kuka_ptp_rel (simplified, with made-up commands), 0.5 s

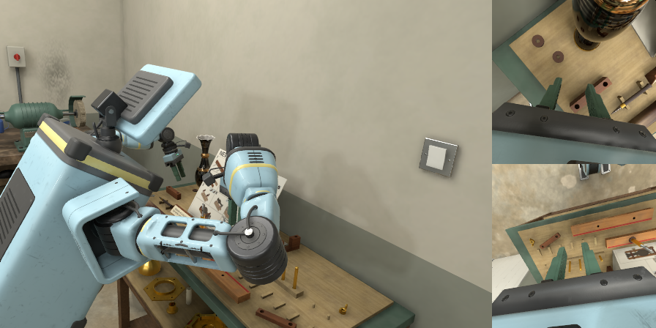R joints 138 68 -75 128 116 -109 66, 359 -300 1039, 0 1 -100, 1 100 1, 28. L joints 115 62 -83 66 103 -75 131, 617 483 873, 25 -28 -93, -77 -63 -2, 44. Torso joints 348. Base. Camera -189 -1001 1487, 60 74 -30, 79 -61 7

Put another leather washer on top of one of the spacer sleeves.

R: PTP_REL {A1 0.13, A2 -0.13, A3 0.05, A4 0.15, A5 0.16, A6 -0.02, A7 0.31}
L: PTP_REL {A1 -1.70, A2 -15.21, A3 1.85, A4 -23.26, A5 -0.28, A6 0.48, A7 -4.32}
